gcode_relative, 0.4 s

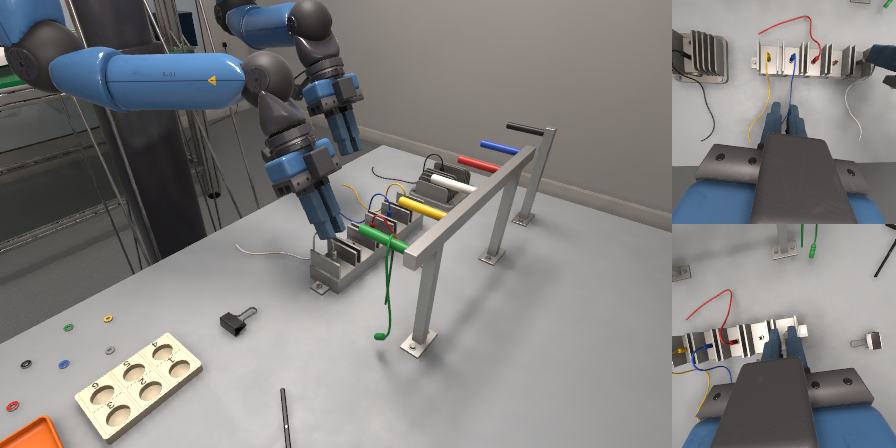R 495 -41 97, 50 -2 -87, -3 -100 0, 12. L 397 136 140, 47 -9 -88, -18 -98 0, 12. Base. Camera 799 -399 424, -52 64 -56, 78 63 -1

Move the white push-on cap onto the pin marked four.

T1 G91 G1 X7.5 Y1.4 Z-16.1 A0.0 B-0.2 C-0.2 S11.7
T2 G91 G1 X-13.9 Y14.1 Z6.7 A0.1 B1.0 C-1.2 S11.4
